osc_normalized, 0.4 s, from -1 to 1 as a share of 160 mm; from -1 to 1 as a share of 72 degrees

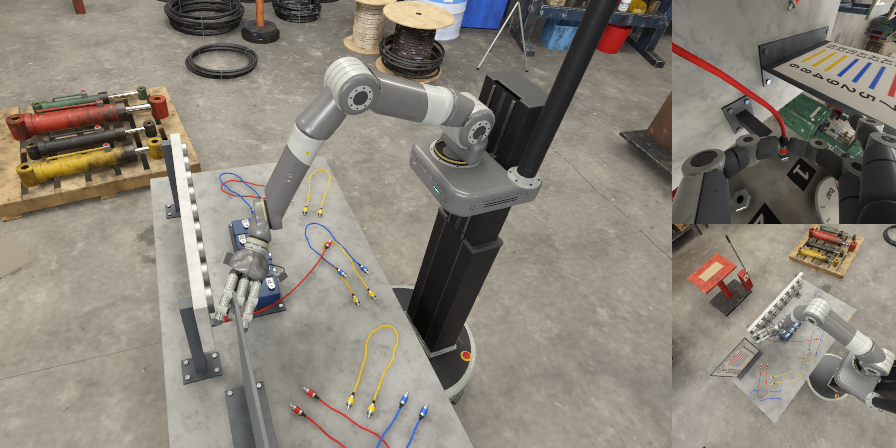R 764 179 1007, 53 63 -56, 4 64 77, 8, tips 0 -17 158, 30 94 177, 0 14 161, -30 94 177. Base. Camera 835 868 1989, -32 -65 -69, -93 37 8

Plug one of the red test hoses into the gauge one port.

[0.042, -0.003, -0.003, 0.000, 0.000, 0.000, 1.00, 0.000, 0.009, -0.004, 0.000, 0.000, 0.000, 0.000, -0.009, -0.006, 0.000, 0.007, -0.006, 0.000, 0.000, 0.000]
